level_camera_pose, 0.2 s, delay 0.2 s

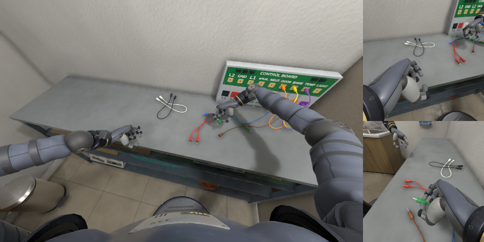R 207 527 407, -22 82 -53, -93 0 38, 2, tips 18 34 107, 18 56 109, 7 45 63, -11 43 56, -22 42 51. L -194 506 279, 57 82 -8, -14 0 -99, 13, tips 17 -27 107, 17 -67 107, 7 -44 74, -10 -40 66, -22 -39 60. Base. Head -2 52. Camera 596, 0 79 62, 100 0 0
R552632352478582447407500538002t500500500i500500500m500500500r500500500l500500500 L452626320557582492486500401013t500500500i500500500m500500500r500500500l500500500 B500500500 E500500

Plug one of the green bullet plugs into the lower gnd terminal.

R557626353464582455422500563000t501516491i503485490 Li501500500l500500499
